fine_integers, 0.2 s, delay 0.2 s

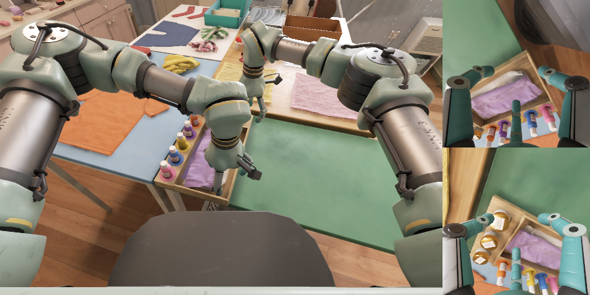R 620 -91 98, 0 0 -100, -95 30 0, 84, tips 0 -50 146, 43 25 146, -43 25 146. L 364 -7 98, 0 0 -100, -95 30 0, 84, tips 0 50 147, 43 -25 147, -43 -25 146. Base. Head 0 52. Camera 103 2 553, 62 0 -79, 0 -100 0
62038,-9072,9820,18575,-25295,23,8401,0,-5023,14627,4290,2503,14636,-4331,2521,14612,36396,-706,9850,18580,-25298,27,8401,0,4994,14674,4333,-2514,14677,-4331,-2495,14625,0,0,0,7,9003

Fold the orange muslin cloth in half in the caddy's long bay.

61991,-9125,9823,18580,-25305,-1,8444,0,-4942,14619,4378,2553,14629,-4368,2531,14613,36360,-754,9858,18591,-25305,2,8439,0,4974,14674,4337,-2512,14605,-4368,-2504,14627,-2803,-9185,49,3,9003
